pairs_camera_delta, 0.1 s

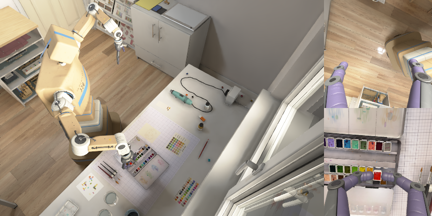R -206 374 1398, 9 62 78, -66 62 -42, 13, tips 0 -16 130, 0 13 130. L -334 -422 1719, -2 55 84, -21 81 -54, 126, tips 0 75 146, 0 -74 147. Base. Camera 1406, 2 -55 -84

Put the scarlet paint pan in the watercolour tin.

R: position x=+0 y=+5 z=+7 rotation rx=+0.0 ry=+0.5 rz=+0.9 grip=-2 thumb thumb_x=+0 thumb_y=+1 thumb_z=+0 index index_x=+0 index_y=-1 index_z=-1 | L: position x=+0 y=+0 z=+0 rotation rx=-0.1 ry=-0.1 rz=+0.0
